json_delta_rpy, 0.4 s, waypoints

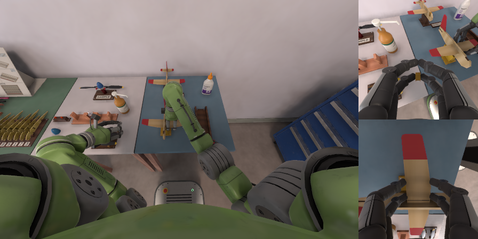R 462 39 97, 0 9 -100, -100 -3 0, 46, tips 19 -31 146, 18 31 146, -18 32 146, -18 -32 146. L 392 291 191, 69 -26 -67, -35 -94 0, 0, tips 18 6 146, 18 -7 146, -18 -12 147, -18 11 147. Base. Camera 101 -1 715, 53 -1 -85, -2 -100 0

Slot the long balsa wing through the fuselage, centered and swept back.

{"right": {"position": {"x": 0.2, "y": 0.3, "z": -0.7}, "rotation": {"roll": 0.4, "pitch": 0.0, "yaw": 0.0}, "grip": 0.34, "thumb": {"thumb_x": 0.5, "thumb_y": -0.6, "thumb_z": 0.0}, "index": {"index_x": 0.0, "index_y": 0.1, "index_z": 0.0}, "middle": {"middle_x": 0.0, "middle_y": 0.1, "middle_z": 0.0}}, "left": {"position": {"x": 0.0, "y": 0.1, "z": -0.1}, "rotation": {"roll": 0.1, "pitch": 0.1, "yaw": 0.0}, "thumb": {"thumb_x": 0.0, "thumb_y": -1.3, "thumb_z": -0.5}, "index": {"index_x": 0.0, "index_y": 3.0, "index_z": -1.7}, "middle": {"middle_x": 0.0, "middle_y": 7.8, "middle_z": -3.1}, "ring": {"ring_x": 0.0, "ring_y": -7.5, "ring_z": -3.0}}, "base": {"forward": 0.0, "left": -0.1, "turn_left": 0.0}}
